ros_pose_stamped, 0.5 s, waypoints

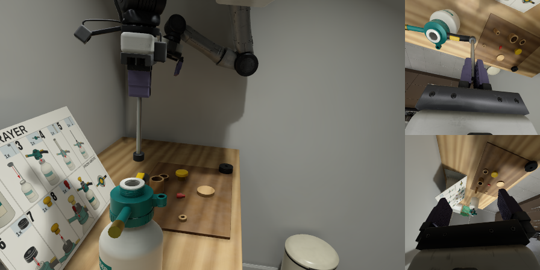R 262 -196 375, 16 39 -91, -92 -27 -28, 94. L 243 367 367, 0 -1 -100, 4 -100 1, 9. Base. Camera 134 919 450, -3 -96 -29, -100 1 8
right_pose: {position: {x: 0.2616, y: -0.1956, z: 0.3754}, orientation: {x: -0.797, y: 0.564, z: 0.048, w: 0.212}}
right_gripper: {position: 0.0940}
left_pose: {position: {x: 0.2430, y: 0.3669, z: 0.3669}, orientation: {x: 1.000, y: 0.019, z: 0.002, w: 0.006}}
left_gripper: {position: 0.0089}
base: {forward: 0.0000, left: 0.0000, turn_left: 0.000}

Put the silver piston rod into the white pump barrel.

right_pose: {position: {x: 0.2617, y: -0.1955, z: 0.3755}, orientation: {x: -0.797, y: 0.564, z: 0.048, w: 0.212}}
left_pose: {position: {x: 0.2299, y: 0.4912, z: 0.3851}, orientation: {x: 0.994, y: -0.107, z: 0.002, w: 0.003}}
left_gripper: {position: 0.0001}
